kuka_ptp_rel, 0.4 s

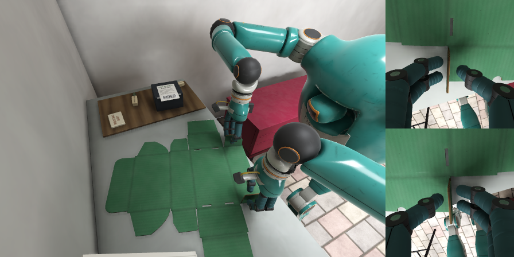R joints 112 58 -74 113 -88 83 7, 472 -75 51, 10 8 -99, -28 -95 -11, 17, tips 0 -17 146, 12 16 147, -12 17 147. L joints 101 59 -60 99 -88 91 -44, 530 133 53, 3 -12 -99, -28 -95 10, 18, tips 0 18 145, 12 -17 147, -12 -17 147. Torso joints 395. Base. Camera 768 291 530, -27 -66 -70, -92 38 0

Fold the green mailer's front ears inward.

R: PTP_REL {A1 -0.03, A2 0.06, A3 0.00, A4 0.10, A5 -0.03, A6 -0.03, A7 0.04}
R: GRIP(3.0)
R: SET_thumb({thumb_x 0.0, thumb_y 6.4, thumb_z 0.0})
R: SET_index({index_x 0.0, index_y -6.2, index_z 0.1})
R: SET_middle({middle_x 0.0, middle_y -6.3, middle_z 0.0})
L: GRIP(4.3)
L: SET_thumb({thumb_x 0.0, thumb_y -5.9, thumb_z 0.0})
L: SET_index({index_x 0.0, index_y 7.4, index_z 0.1})
L: SET_middle({middle_x 0.0, middle_y 6.1, middle_z 0.1})
